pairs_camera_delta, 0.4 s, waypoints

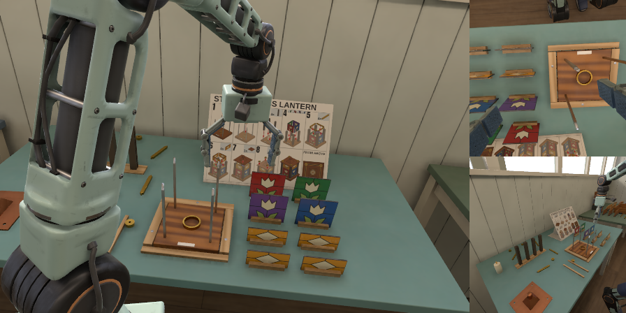R 11 18 761, -8 85 51, -99 1 -16, 138. Base. Camera 657, 8 -85 -51

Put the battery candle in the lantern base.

base forward=+18 left=+17 turn_left=-1.8
